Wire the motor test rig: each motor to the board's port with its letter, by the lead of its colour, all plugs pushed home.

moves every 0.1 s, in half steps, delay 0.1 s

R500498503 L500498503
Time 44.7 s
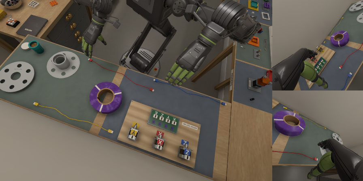C570 R455646363500600501434500425096t515488623i521606624m504606625r487607622l472604602e424619438 L549609313501600501567499574096t515512623i521394624m504394625r487393622l472396602e625597359

Lm500502500
Li498500500m500519499r500511501l500502501
Li496500500m500544485r500542494l502524507
L499496504i495500500m502554462r502563467l506554496
Lm502539457r503549448l507560468
Li498500500m502516471r502521458l505536455
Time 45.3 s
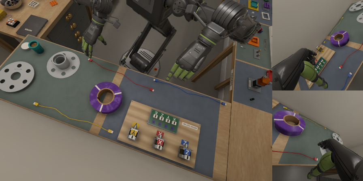C570 R455646363500600501434501425096t515488623i521606624m504606625r487607622l472604602e424619438 L549609313501600501567499574080t515512623i517394624m504441607r488440612l475426609e625597359

Ll501510466
Lm500501494l500499485
Lm500500495r500500498l501500496
Rm500498500 Lr500500498l501500498
Ri498500500m500481499r500489501l500498501 Lr500500498
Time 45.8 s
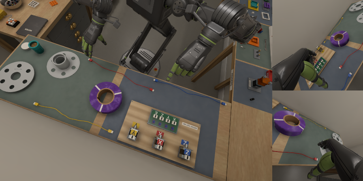C570 R455646363500600501434501425096t515488623i521606624m504606625r487607622l472604602e424619438 L549609313501600501567499574072t515512623i515394624m506457575r490461569l479462561e625597359

Ri496500500m500456485r500458494l502476507 Lr500500498
Ri495500500m502446462r502437467l506446496 Ll500499499
Rm502461457r503451448l507440468 Lr500499499
Ri498500500m502484471l505464455 Lr500499499
Rl501490466
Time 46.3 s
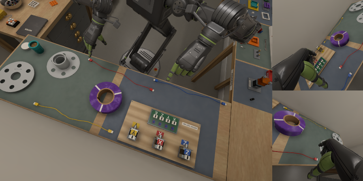C570 R455646363500600501434501425073t515488623i516604624m506547590r489542589l477548596e424619438 L549609313501600501567499574072t515512623i515394624m506457574r490461567l479461560e625597359

Rm500499494l500501485
Rt500501500i500499500m500500495r500501495l500501494
R491498508502500501500t500512501i500489501
R476498516503500505500t500509501i500491501
R453496528505500510500t500507501i500493501
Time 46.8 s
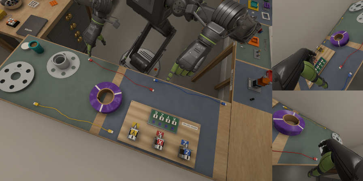C570 R454646364499600502434501425061t515495624i515598625m506544574r490540567l479539560e423619438 L549609313501600501567499574072t515512623i515394624m506457574r490460567l479461560e625597359

R431496541510500513500t500505501i500494501
R417498548513500516500t500502500i500498500
R413498550511498518500
R413498550511500518500e469484555
R415498551511500518500e474482552
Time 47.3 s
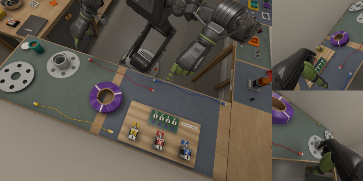C570 R434646375485598511434498425054t515500624i515593625m506544574r490540566l479539560e416617449 L549609313501600501567499574072t515512623i515394624m506457574r490460567l479461560e625597359

R415498551513500519500e477484551
R413498550513500519500
R413498550514500517500
R412498551513500516500
R412498551511500518500
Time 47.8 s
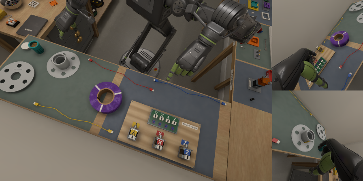C570 R410646388470593523435497424054t515500624i515593625m506544574r490540566l479539560e410614464 L549609313501600501567499574072t515512623i515394624m506457574r490460567l479461560e625597359

R412498551513498519500
R414500548513498519500e491492550
R414500548511500518500e493488549
R428498541508500515500
R449500533507500511500
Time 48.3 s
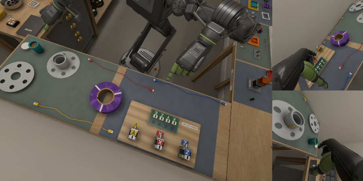C570 R386646401455584532436495423054t515500624i515593625m506544574r490540566l479539560e407612478 L549609313501600501567499574072t515512623i515394624m506457574r490460567l479461560e625597359

R472496518505500507500
R489498509
R497498503
hold
hold
hold
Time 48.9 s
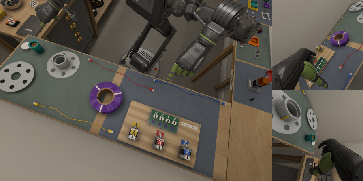C570 R381646404452581535436495423054t515500624i515593625m506544574r490540566l479539560e407612482 L549609313501600501567499574072t515512623i515394624m506457574r490460567l479461560e625597359

hold
R502498504
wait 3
L500498503
L502502501
L504508498503498503500
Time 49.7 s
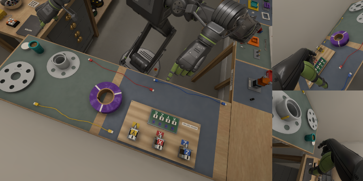C570 R381646404452581535436495423054t515500624i515593625m506544574r490540566l479539560e407612482 L549609313501600501567499574072t515512623i515394624m506457574r490460567l479461560e625597359

L504516495506494502500
L504522493507492504500
L502530491509492505500
L501538490510492506500
L498544490513492506500
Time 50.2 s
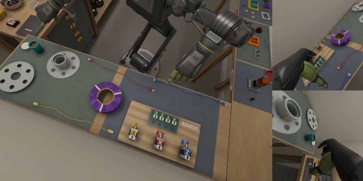C570 R381646404452581535436495423054t515500624i515593625m506544574r490540566l479539560e407612482 L549615311497600507563496578072t515512623i515394624m506457574r490460567l479461560e624602358

L491550489516492506500
Re498500499 L482556493516492506500e485546484
L473562495516492506500e471566475
R500498503 L456566499517494504500e461566469
L448570503519498503500e462550473
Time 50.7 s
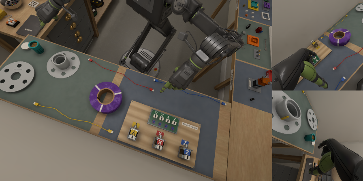C570 R381646404452581535436495423054t515500624i515593625m506544574r490540566l479539560e407611482 L546628309491598520557489581072t515512623i515394624m506457574r490460567l479461560e621614355

L438566508517500501500e455546472
L426562516516502500500e445544469
L414558521514504496500e435538466
L406554527511506493500e428532465
L398546534506510492500e419522465
